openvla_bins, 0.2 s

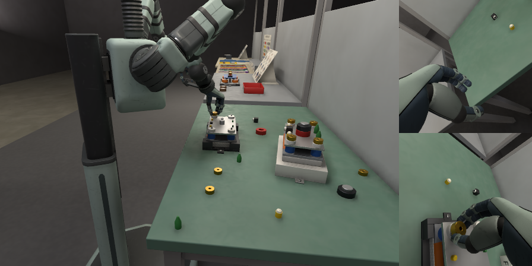R 62 -88 1056, -1 93 36, 80 -21 57, 18, tips 12 24 104, 20 55 105, 5 55 105, -8 35 47. L -65 -290 1362, 0 93 37, -100 1 -3, 37, tips 12 -15 105, 20 -64 105, 5 -64 105, -8 -34 55. Base. Camera 1248, 1 -93 -37

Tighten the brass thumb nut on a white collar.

129 128 128 128 197 154 10 126 120 131 129 133 129 128 133 130 128 128 129 128 128 128 128 128 128 118 128 128 128 128 128 128 128 128 128 128 128 128 128 128 128
